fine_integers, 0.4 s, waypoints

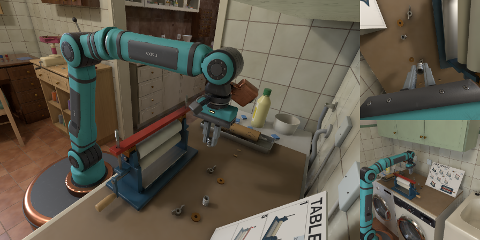R 690 -286 182, 0 0 -100, -87 49 0, 17. Base. Camera 626 -764 510, -6 87 -49, 99 10 7
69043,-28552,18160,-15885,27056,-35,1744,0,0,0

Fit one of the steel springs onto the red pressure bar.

64012,-20546,29312,-15871,27068,25,0,9,8,0
